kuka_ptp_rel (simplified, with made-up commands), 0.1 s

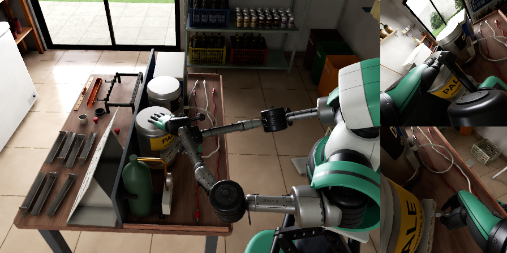R joints 61 -3 -60 49 18 -95 168, 617 -33 91, 59 16 -79, -31 -86 -40, 2, tips 8 37 123, 15 63 126, 7 45 63, -10 43 56, -22 42 50. L joints 79 24 -76 69 68 -47 11, 651 20 221, 15 -10 -98, -80 57 -18, 31, tips 55 -104 74, 27 -143 97, 2 -155 100, -18 -145 97, -40 -123 85. Torso joints 359. Base. Camera 181 769 1080, 33 -66 -68, -90 -45 0

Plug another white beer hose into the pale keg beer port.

R: PTP_REL {A1 0.08, A2 -0.23, A3 0.05, A4 -0.40, A5 -0.03, A6 0.10, A7 0.14}
R: GRIP(0.0)
L: GRIP(15.4)
